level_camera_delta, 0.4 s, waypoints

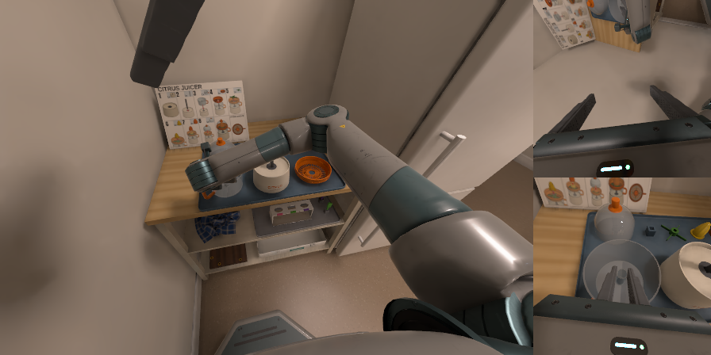R -167 504 503, -2 71 71, 100 0 3, 24. L -136 16 253, -69 68 24, 26 54 -80, 128. Base. Head -12 45. Camera 566, 0 71 70, 100 0 0

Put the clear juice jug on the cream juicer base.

R500479500500500499490 L500500500 B500500500
